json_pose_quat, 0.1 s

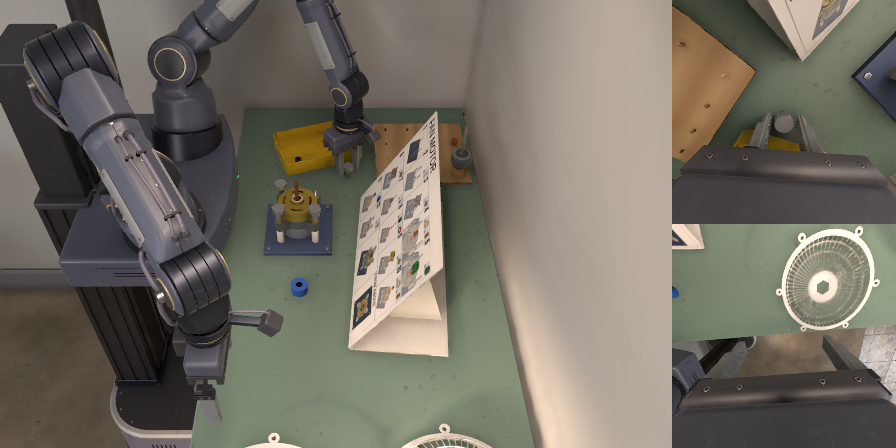R 231 -541 256, 0 0 -100, 0 -100 0, 110. L 427 161 36, 0 0 -100, -83 -56 0, 35. Base. Camera 402 -1026 1086, 0 69 -73, 100 0 0
{"right": {"position": [0.231, -0.541, 0.256], "rotation": [0.001, -1.000, 0.000, 0.001], "gripper": 0.110}, "left": {"position": [0.427, 0.161, 0.036], "rotation": [0.000, 0.882, -0.471, 0.001], "gripper": 0.035}, "base": [0.000, 0.000, 0.000]}

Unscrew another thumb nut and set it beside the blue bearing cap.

{"right": {"rotation": [0.000, -1.000, 0.000, 0.001]}, "left": {"position": [0.427, 0.161, 0.055], "rotation": [0.000, 0.865, -0.502, 0.000]}}
